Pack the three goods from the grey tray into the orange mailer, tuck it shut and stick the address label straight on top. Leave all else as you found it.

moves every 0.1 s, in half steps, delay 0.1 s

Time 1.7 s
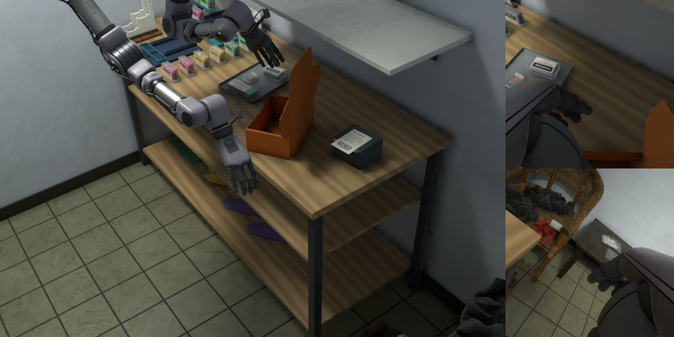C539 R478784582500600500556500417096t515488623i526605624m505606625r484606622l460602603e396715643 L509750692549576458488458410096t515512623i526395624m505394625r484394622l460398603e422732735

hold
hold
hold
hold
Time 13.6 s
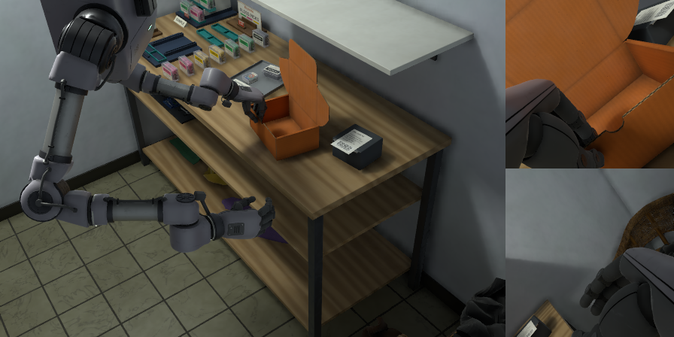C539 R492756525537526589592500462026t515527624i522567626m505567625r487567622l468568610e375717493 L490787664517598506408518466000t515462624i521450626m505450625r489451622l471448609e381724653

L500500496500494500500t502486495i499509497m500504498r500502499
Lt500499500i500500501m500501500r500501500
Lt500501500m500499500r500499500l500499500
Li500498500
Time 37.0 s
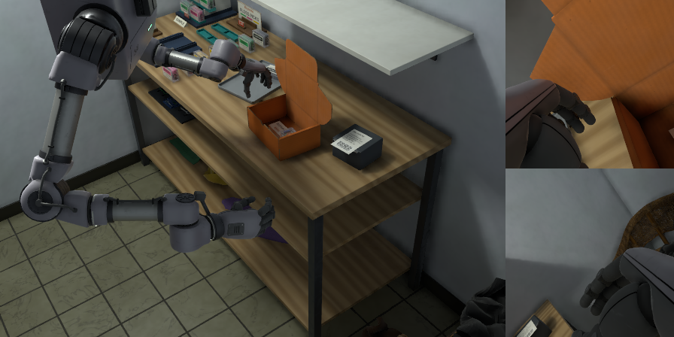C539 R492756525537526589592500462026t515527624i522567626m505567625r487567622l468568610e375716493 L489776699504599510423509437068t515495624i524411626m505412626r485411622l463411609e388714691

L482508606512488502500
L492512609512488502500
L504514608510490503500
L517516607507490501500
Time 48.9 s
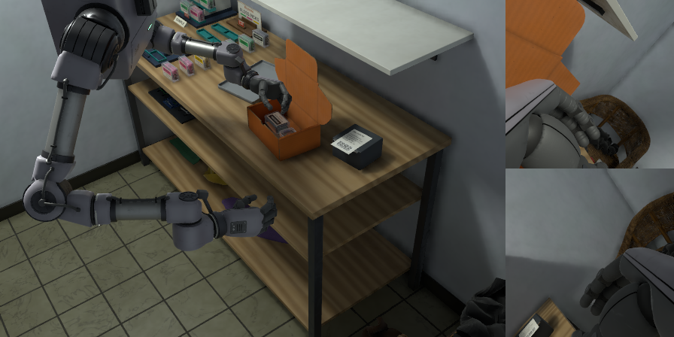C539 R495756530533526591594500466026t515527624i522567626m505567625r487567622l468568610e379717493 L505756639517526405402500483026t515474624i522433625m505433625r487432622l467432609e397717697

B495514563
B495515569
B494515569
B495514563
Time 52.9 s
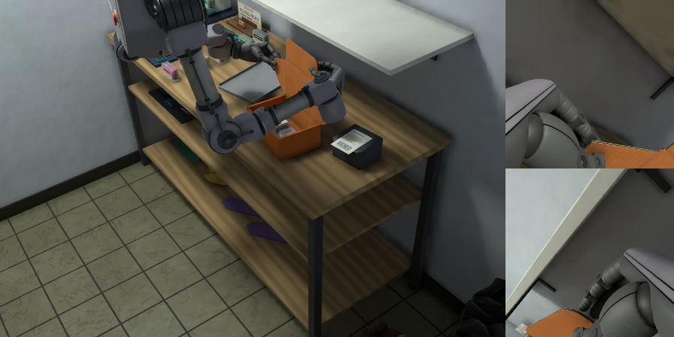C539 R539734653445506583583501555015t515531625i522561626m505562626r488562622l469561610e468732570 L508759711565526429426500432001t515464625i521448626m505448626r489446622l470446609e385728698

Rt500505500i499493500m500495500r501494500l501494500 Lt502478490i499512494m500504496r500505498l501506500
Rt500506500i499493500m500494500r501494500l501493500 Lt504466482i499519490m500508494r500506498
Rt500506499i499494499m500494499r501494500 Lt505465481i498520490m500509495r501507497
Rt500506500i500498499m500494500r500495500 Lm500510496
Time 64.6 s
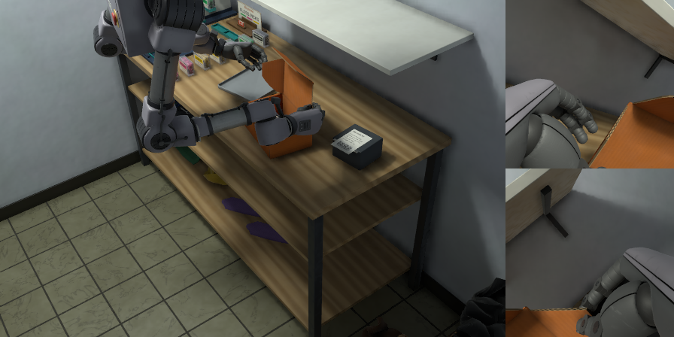C539 R533759634515526595599500485000t515541624i521552626m505552625r489552622l472548609e425730571 L494757706561539431423508436037t515479624i523426625m505427625r487427621l466427610e371723698

L569490522507492469500t500502500i500501500m500498500r500498500l500498500
Rm500492497r500494497 L570492509505492474500i500499500
L566494497503494481500i500499500
L552498484t501501500
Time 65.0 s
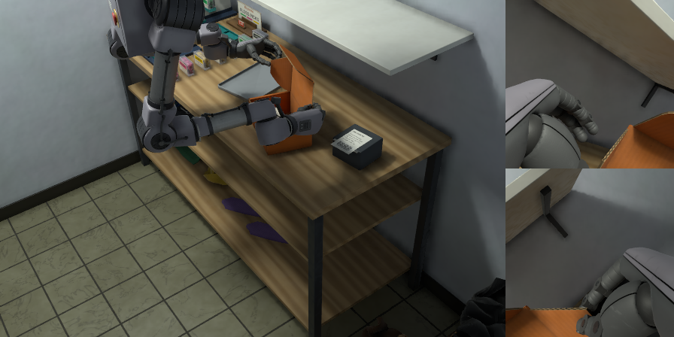C539 R534759634515526595599500484000t515541624i521552626m505552625r489552621l472548609e425730571 L509755709571529436430524433040t514480624i523426625m505426625r487426621l466425610e383728698

L534500482t501500500
L515500490500500500500
hold
hold
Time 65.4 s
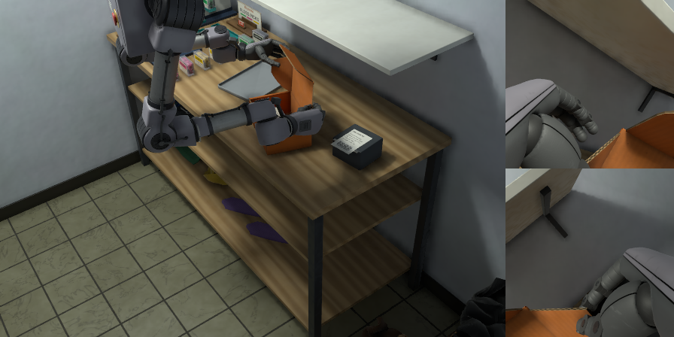C539 R534759634515526595599500484000t515541624i521552626m505552625r489552621l472548609e425730571 L513755707572528436430525433040t515481624i523426625m505426625r487425621l466425610e388730693

hold
L486500501
L472498505
L455496511
L450496520500504500500
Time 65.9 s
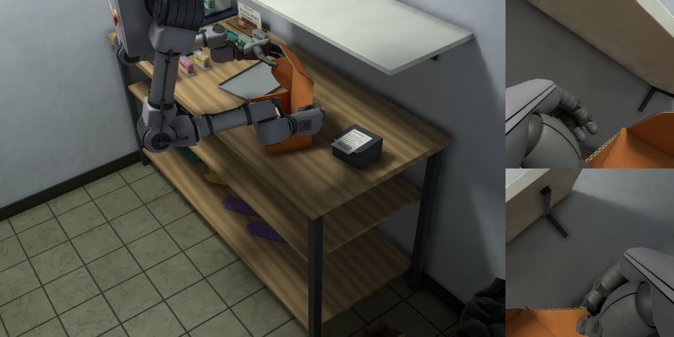C539 R534759634515526595599500485000t515541624i521552626m505552625r489552621l472548609e425730571 L510755707572528436430525433040t515481624i523426625m505426625r487425621l466425610e382728697

L460498535500510500500
L485498549499516503500
L519498548499518503500
L546500535499520503500
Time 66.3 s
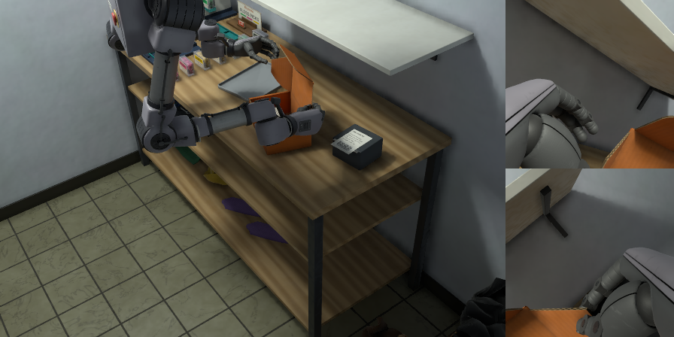C539 R533759634515526595599500485000t515541624i521552626m505552625r489552621l472548609e425730571 L503754715566529431425524439040t515481624i523426625m505426625r487425621l466425610e381722713

L565502511499518503500
L572502491499516503500
L562504473499510503500
L551504465
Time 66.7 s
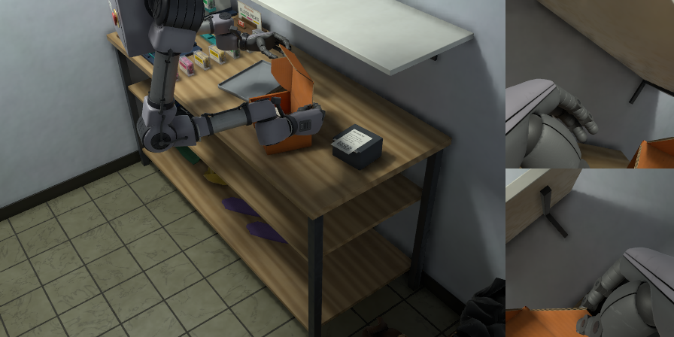C539 R534759634515526595599500484000t515541624i521552626m505552625r489552621l472548609e425730571 L516754716556529423417522448040t515481624i523426625m505426625r487425621l466425610e397728711

L530502462500498500500
L508500467502492499500
L491502471502488499500
L481502473501484497500
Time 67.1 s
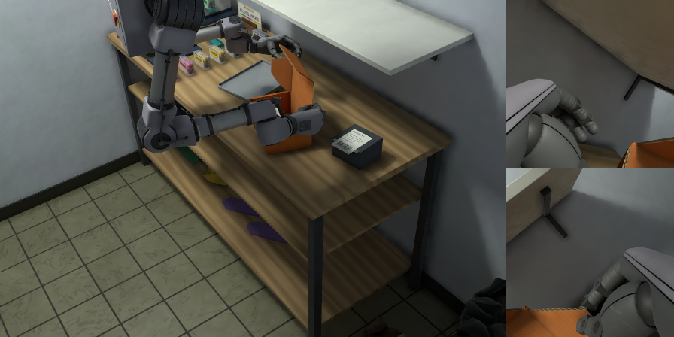C539 R534759634515526595599500484000t515541624i521552626m505552625r489552621l472548609e425730571 L521755709558529424419523446039t515479624i523426625m505426625r487425621l466425610e399731702

L478500472500482496500
L477500475500482496500t499503501
L482500481501486497500
L488500487501490497500t500505501
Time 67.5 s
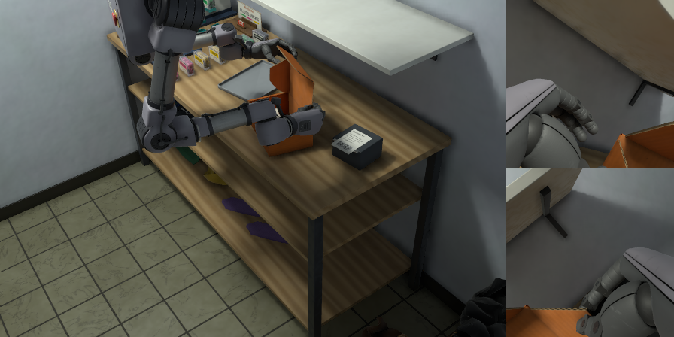C539 R534759634515526595599500484000t515541624i521552626m505552625r489552621l472548609e425730571 L517755704567528432426525437037t515478624i523426625m505426625r487425621l466425610e392731693

Rt506535481i498478489m500492496r500493496 L495498493
Lt500505501
hold
Lt501504500
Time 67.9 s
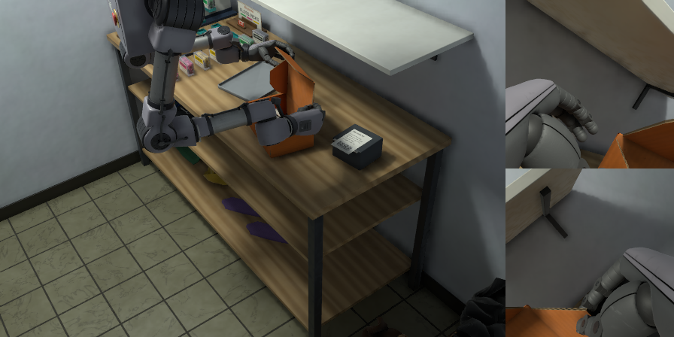C539 R534758634515526595599500484000t515541624i521552626m505552625r489551621l472548609e425730571 L516755704570528434428525435039t514480625i523426625m505426625r487425621l466425610e391731691

Lt501504500
R498500501500502500500 L500502496500498500500t501504500
R494500500500506500500 L501500493
R487500501501510502500 L503500486500498500500
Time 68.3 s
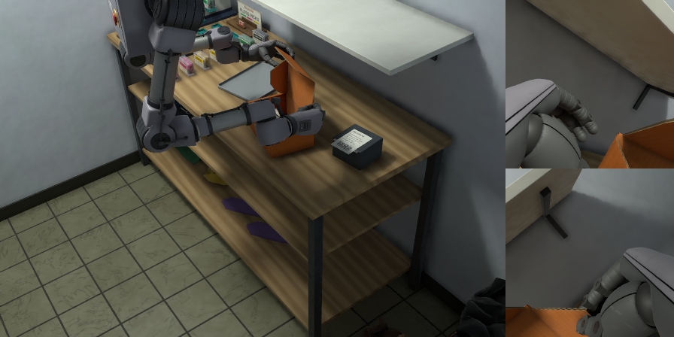C539 R533758634517526595598499483000t515541624i521552626m505552625r489551621l472548609e424730572 L516755703570528435429526435041t515481624i523426625m505426625r487425621l466425610e391732690

R483500500501510502500 L505500481500496500500
R485500500500508500500 L506500476
R487498499500502500500r500495497 L507500474500496500500t501502500
R488498503t503519492i499488495m500496498r500498499 L506500478500496500500
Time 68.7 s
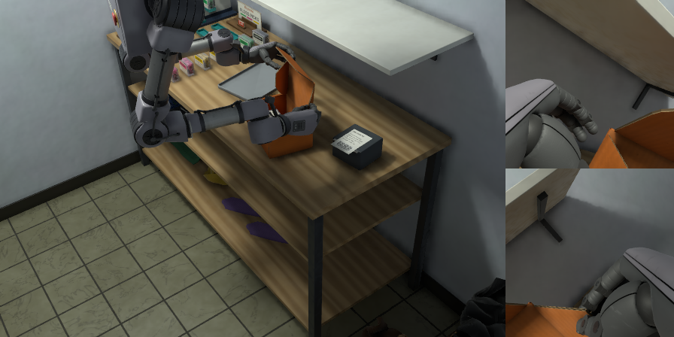C539 R530758634522526594597500477000t515540624i521553626m505552625r489551620l472548609e419728575 L517755699572529436430526433042t515483624i523426625m505426625r487425621l466425610e392732683

R490500502500496500500t499500500i500499500m500500501r500501500 L505500485
R491500504500496500500t500499500i500501500m500501500l500501500 L503500492t501500500
R491500504498494501500m500501500r500501500 Lt501499500m500501500
R489500504496492501500t500502499i500499499m500500499r500500501 Lt501493499i500503499m500502499
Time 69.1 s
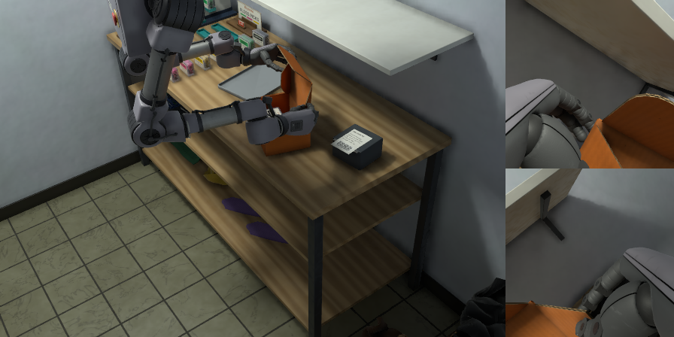C539 R528758634519526595598500480001t515538624i521555626m505553625r489552620l472549609e418728574 L518755697572528437431526432042t515483624i523426625m505426625r487425621l466425610e393733680

R485500506496490501500t500501500r500501500 Lt501487498i500506499m500503499r501506500l501506500
R484498509494486500500t500498500i500502500m500503500r500503500l499503500 Lt501486498i499507499m500503499
R484498513492482501500t501494500i501509500m500508500r499508500l499506500 Lt501491499
R486498514492480501500t501497499i501505499m500504500r500504500l499505500 Lt500497500m500502500r500504500l501503500
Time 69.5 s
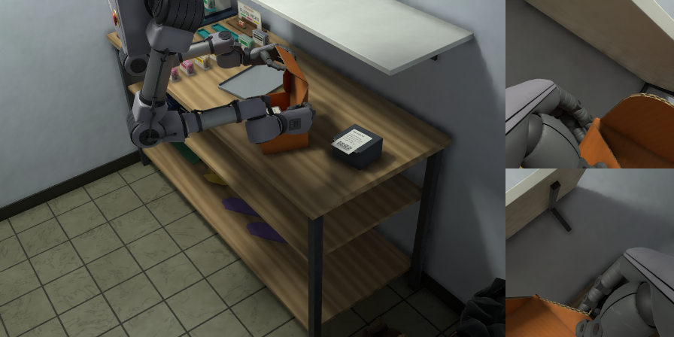C539 R525758636510531595599500489007t515536624i521558626m505557625r488556621l471552609e418728574 L518755697572528437431525432028t515472623i523430625m505429624r487431621l467430610e393733680

R486498514491478499500t500495500i501506499m500505500r500506501l499506500 Lt500500501i500502500l501503500
R486498514489476500500t500498500i500502499m500501500r500503501l499505500 Lt500501500r500503500l501503500
R487498516489474500500t500495500i501505499m500505500r499506501l499506500 Lt500501500m500501500r500502500
R491498521491474499500t500496500m500505500l499507500 L500502500t500502500r500502500l500502500
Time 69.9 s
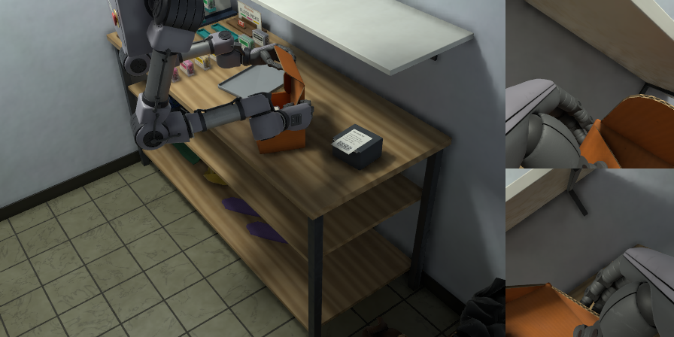C539 R521758639494537593600500506017t515531624i522565625m505562625r488562622l469559609e421729572 L518755697572528437431526432028t515474623i522431625m505430624r488435621l468434610e393733680

R493498526491474499500t500493500i501506499m500508500r499507500l498508500 Lm500501501
R501498514491480499500t500493500i501507500m500507500r499507500l498508500 Lt500502501
R510500487494486500500t500496500m500504500l499507500 Li500500501
R520500449m500501500
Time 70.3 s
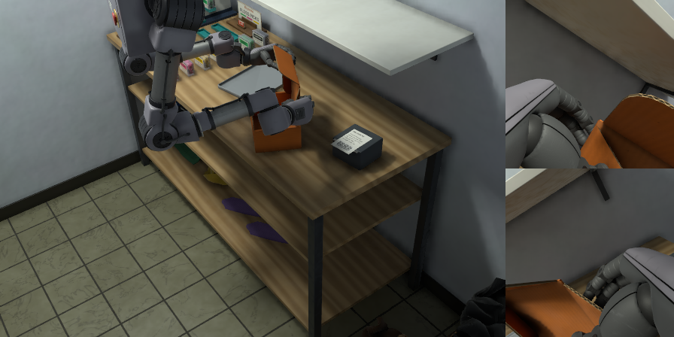C539 R521758641481542589598500521033t515524624i523573624m505570625r487570622l467569609e428731571 L518755697572528437431526432030t515476624i522431625m505431625r488436621l468435610e392733680

R528500418i500498501 L499500498
R534498413501500497500t500498500i500499501m500501500r500502500l500502500 L493500505
R536498423504502494500i500499501 L485500517499502498500
R539496457510504487500 L477500529500504496500
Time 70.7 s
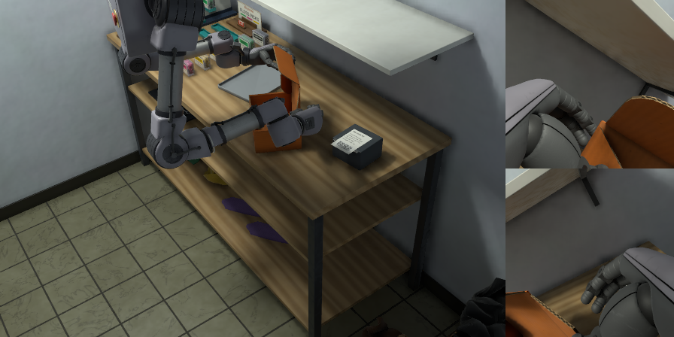C539 R528758624481542589598498521034t515523624i523572625m505571625r487572622l467572609e437728547 L516755698572528436431526433031t515477625i523429626m505431625r488436621l468435610e391732683

R541496494516506481500 L470500538502506495500
R544492523520508475500t500498500i500501500m500502500r500502500l500502500 L469500540503506497500i500500499m500499500r499494500l499494500
R544490534521510472500 L469500540503506497500t500504500i500496500m500495500r499490500l498492500
R538492530518508476500m500502500 L471500535500506496500t500505500i500495500m500494500r499491500l498491500
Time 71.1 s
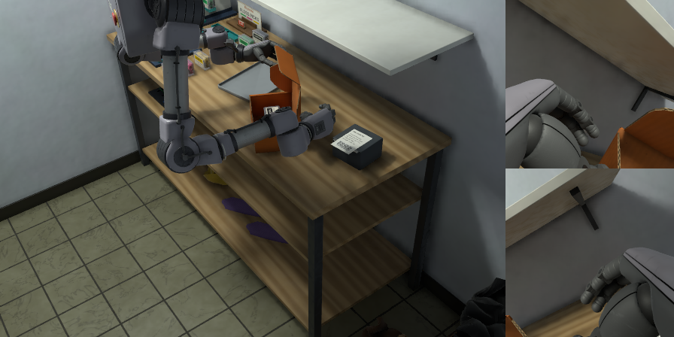C539 R537756626492532594597480515037t515521624i523573626m505573625r487574622l466574609e444729546 L510755706570527434429529436032t515477624i523430625m505430625r487430622l467430610e384728698

R528494521514506481500l500501500 L478500526m500496500
R518496512508504488500 L487498516499504498500
hold
hold
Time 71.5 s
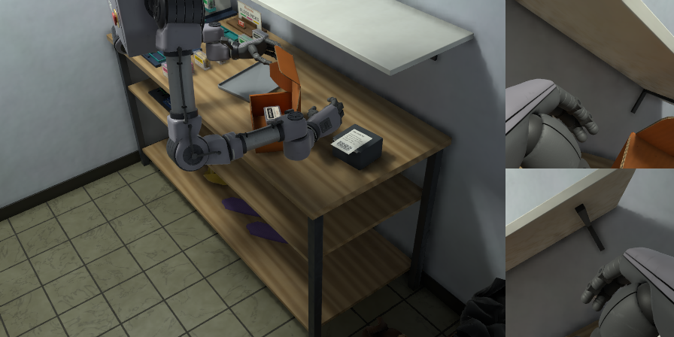C539 R541755630498526596595470510038t515520624i523573626m505574625r487574622l466574609e448730548 L507755710569526432428530438040t515481624i523426625m505426625r487426622l466425610e382725706

hold
hold
R500500500
R493502494501502502500t500503500i500496500m500497500r500496500l501496500 L500500506t500495500i500504500m500504500r500503500l500502500
R483504483500504504500t500504500i500495500m500495500r500495500l501495500 L498500516t500494500i500505500m500505500r500505500l501503500
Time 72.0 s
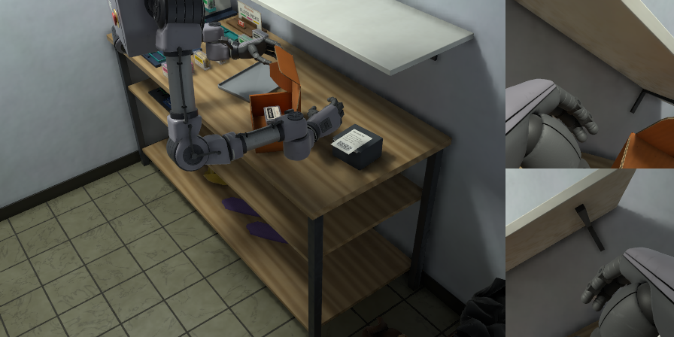C539 R541755629498526596595470510037t515521624i523572626m505573625r487573622l466573609e447730548 L507755710569526432428530438038t515480624i523427625m505427625r487426622l466425610e382725707

R463508465496508512500m500495500 L499496520503504497500t500494500i499505500m500505500
R442514448492512523500m500499500 L504488516507510491500i500502500m500501500r500504500l501505500
R430516448494516528500t501508499i500495499m500499500 L509480505511518485500t500491498i500505499m500502499
R424514459501520530500t500501500i500500499 L511476500513522480500t500499500i500501500m500501500l500501500
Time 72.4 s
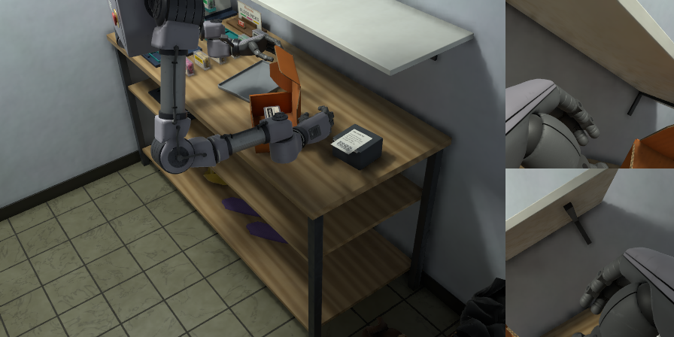C539 R530757620502530595599484503027t515526624i522567625m505569625r487569622l467570609e435725540 L507752713565525429425537445026t515472624i522432625m505431625r487432622l467431610e385724713

R432510486507522527500t500503500i500498500m500498500 L513474499515524477500t500494498i500504499m500503499l500501500
R453506512510518520500t500497501i500502501m500499500 L510476498515524477500t500504501i500499501m500501501
R478502537509510512500 L511478496513524478500i500499500
R499502552504504505500m500501500 L512480491512524476500
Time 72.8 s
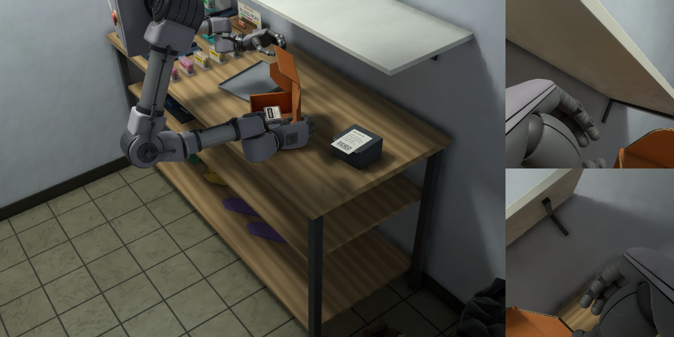C539 R520759621510526596600500490026t515526624i522567626m505568625r487569622l467570609e418723549 L509747712556523421425554462024t515472624i522433625m505433626r487432621l467431610e393724717

R510500552 L511482489512526476500
R510500546 L509482490514526475500m500500499
R506500530 L510482487514524475500
L510484483513522478500
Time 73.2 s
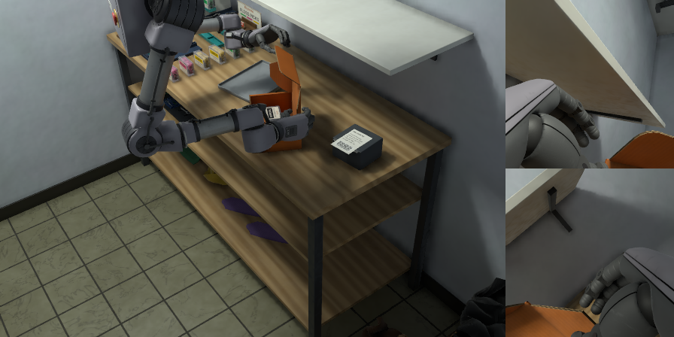C539 R522759630510526596599500490028t515525624i522568626m505569625r487569622l467569609e417726563 L511743710546521414431570481026t515474625i522433625m505433625r487432621l467431610e404725719

R501500502 L510484477511522478500
L508484471510518481500
L507486463508512488500
L506492455504506494500
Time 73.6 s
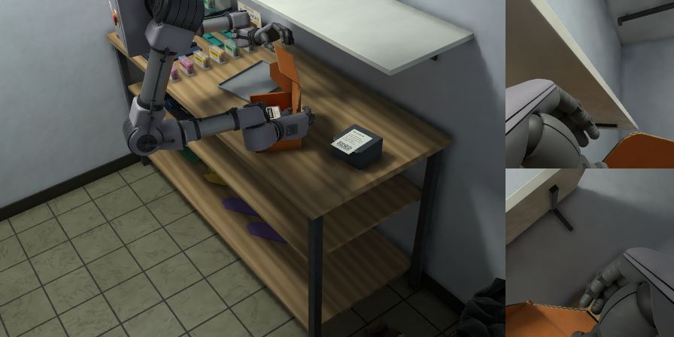C539 R522759631510526596599500490028t515525624i522568626m505569625r487569622l467569609e417726564 L512740704537523410440580495026t515474625i522433625m505433625r487432621l467431610e411726717

Rt500504500i500495500m500497500r500496500l501497500 L502498452t500496500i500502500m500503500r500503500l501505499
Rt500505500i499494500m500495500r501494500l501495500 L503500458t500494500i500504500m500504500r500505500l501506499
Rt500505500i499493500m500495500r501494500l501495500 L502500473m500504500l501505500
Rt500505500i499493500m500495500r501494500l501495500 L502500488t500495500i500504500m500504500r500505500l501504500
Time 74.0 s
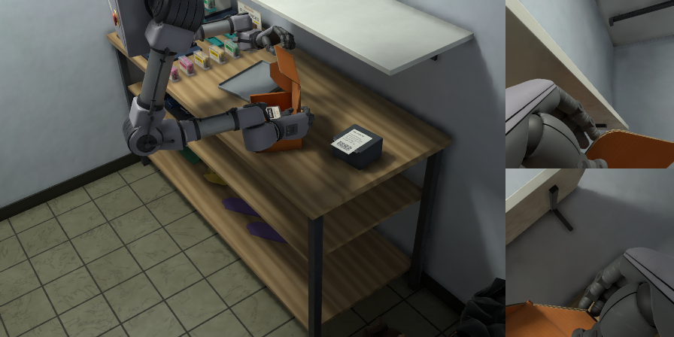C539 R522759631510526596599500490018t515530624i522562626m505564625r488564622l468565609e417726564 L513740695537522410440580496018t515469625i522436625m505436625r488436622l469437609e411728712

Rt500504500i499493500m500495500r501494500l501495500 Lt500495500i500504500m500504500r500505500l501504500
Rt500504500i499493499m500495500r501494500l501495500 Lt500495500i500504500m500504500r500505500l501505500
Rt500505500i499493499m500495500r501494500l501495500 Lt500495500i500504500m500504500r500505500l501504500
Rt500505500m500495500r501494499l501495500 Lt500495500i500504500m500504500r500505500l501504500
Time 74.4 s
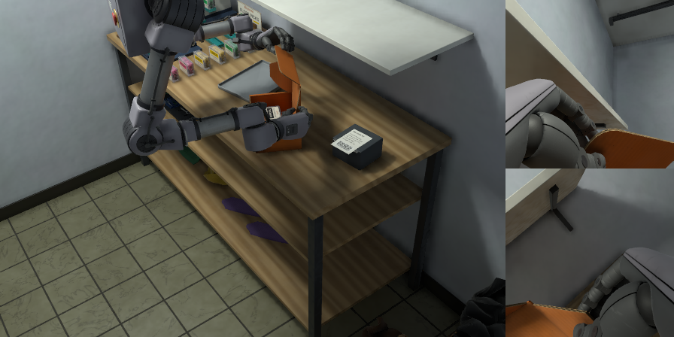C539 R522759631510526596599500490006t515535625i521553626m505558625r488556622l469559609e417726564 L513740695537522410440580496007t515463625i522441625m505441625r488443622l470442609e411728711

Rt500505500m500495500r500495499l501495500 Lt500495500i500504500m500504500r500505500l501505500
Rt499500500i500499500m500495500l501495500 Lt500495500i500505500m500505500r500505500
Rt500505498i500497499m500499499r500496500l501495500 Lt500499499i500503500m500505500
R503500501t501512495i499492497m500499498r500496500l501495500 L499500498500498500500t500497499i500501500m500500499r500501500l500502500
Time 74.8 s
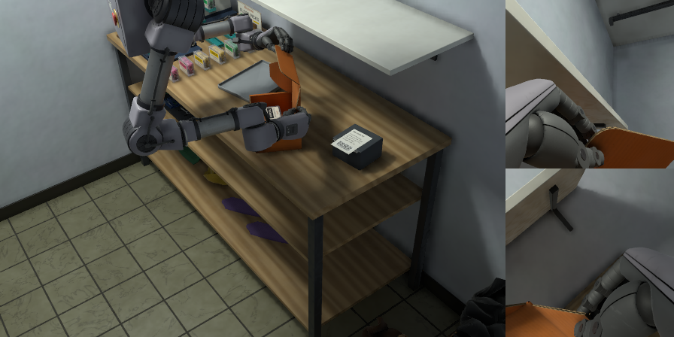C539 R522759631510526596599500490001t515537625i521552626m505553625r489551621l471552609e417726564 L513740695537522410440580496000t515460625i521445626m505446626r489447622l471447609e411728711

R508502499t502520493i499489496m500498498r500497499 L498502494500494500500t501489496i500504498m500501499r500502499
R514502499t502521492i499489495m500497498r500497498 L496502489500486500500t502481493i499507497m500502498r500503499
R520500501i499489495m500497499r500496498 L494500481500478500500t502478491i499510496m500505498
R519502503500502500500i499488495r500497498 L492500475498474501500t502480492i499511496r500504498
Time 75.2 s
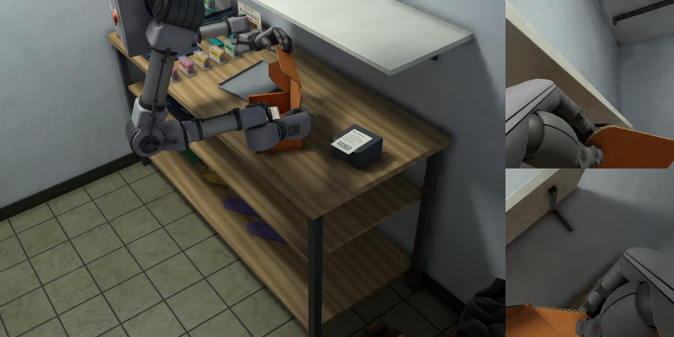C539 R525759630510526596599500490000t515539624i521552626m505552624r489550621l472549609e420727563 L513740693545523413441580491000t515457624i521444626m505445625r489447622l471448609e405729709

R514502507500506500500t502518493 L493502471498472501500t502481492r500505498
R510502513500510500500i499486494r500499499 L494504468500472500500t503482492
R505504517498514501500 L494504468501472502500m500506497
R503504518498514501500i499486494r500501500 L494504470499476503500
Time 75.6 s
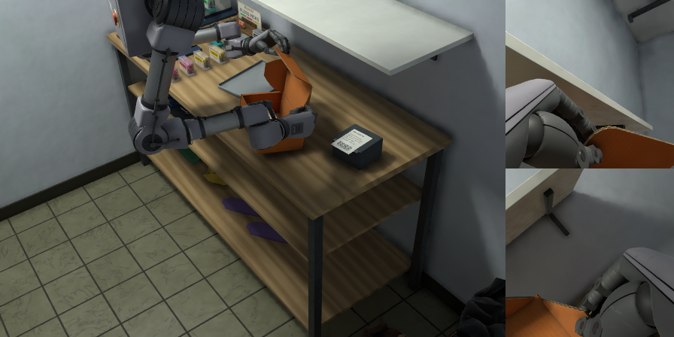C539 R528759632516526595599500483000t516540624i521554626m505551624r489548620l472549609e419728569 L512739689561523424444580479000t515457624i521445625m505445625r489445623l471448609e395730701

R500504515500510500500 L497506475498484501500
R500504511 L500506483498490501500
R500502504500502500500 Lt503482493r501508496
L501506491
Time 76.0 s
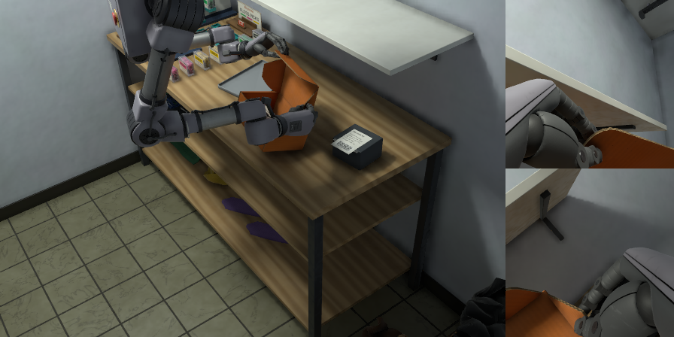C539 R529759634521526594598500478000t517539624i521555626m505551624r489549620l472549609e417727575 L512739687567522430446580474000t515457624i521445625m505444625r489445623l471448609e391731697

hold
hold
R498500501 L501504493
R498498501t499517493m500499499 L501502493
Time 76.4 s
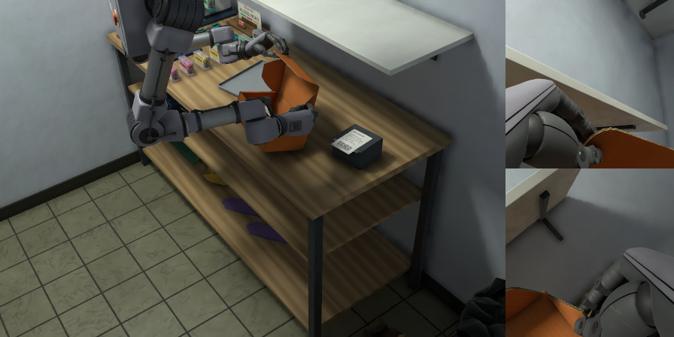C539 R529759634522526594597500478000t517539624i521555626m505551624r489549620l472549609e417727575 L512739687567522430446580474000t515457624i521445625m505445625r489445622l471448609e391731697

R497496499 L501498493
R499494498 L501498493
R499492498 L500496494
R500492500 L500496496t504482493r500506497
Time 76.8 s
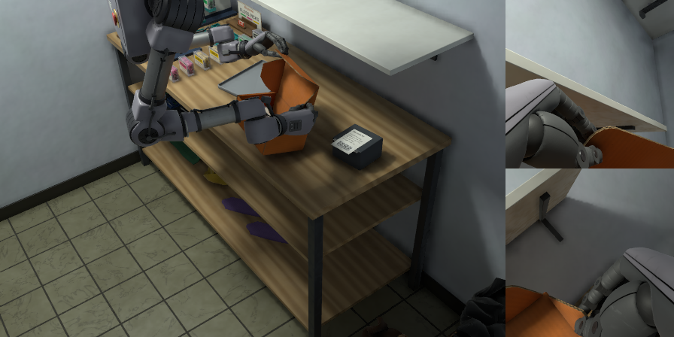C539 R528758633522526594597500478000t517539624i521555626m505551623r489549620l472549609e417727575 L511738686567523429446580474000t515458624i521444626m505446625r489448621l471448609e391731697

R501494502 L503494497
R501494502 L504496499i499511495m500504498r500502499
R501494502
hold
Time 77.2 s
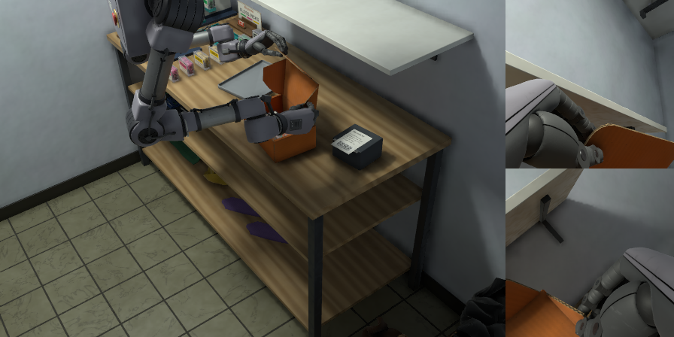C539 R529757633522526594597500477000t515539624i521554626m505552624r489549620l472549609e417727575 L511737686567523429446580474000t516458624i521444625m505446624r489448621l471448609e391731697

hold
R499502507500496500500
R496504510500494500500t500513495i499489496m500498500 L501504497
R494506511500492500500t500505499i500496499m500499500 L501508497
